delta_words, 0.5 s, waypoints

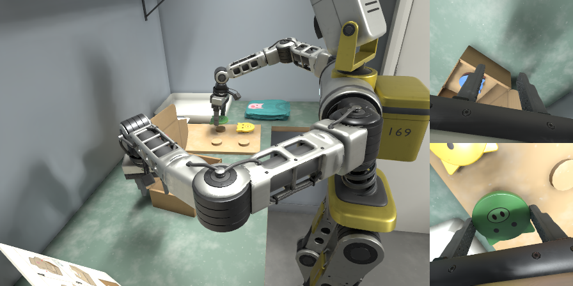R -13 563 1210, -9 100 4, -34 0 -94, 82. L -193 482 606, -1 98 21, -100 0 -4, 50. Base. Camera 643, -3 50 87, 100 6 0

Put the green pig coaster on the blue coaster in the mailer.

R left 29 up 41 near 103 ccw 1 close 10 L near 1 B500500500
